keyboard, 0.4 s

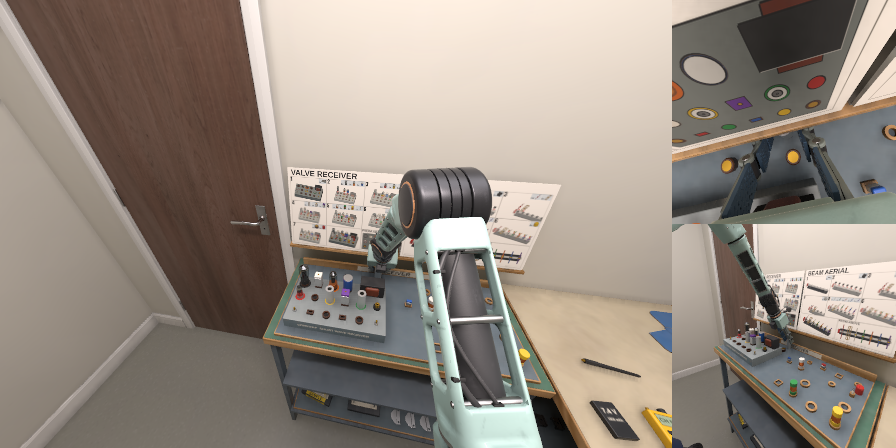R 170 634 650, 11 85 52, 98 -1 -19, 41. Base. Camera 713, 0 55 84, 100 0 0

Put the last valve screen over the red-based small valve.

> d1 f6 w7 x7
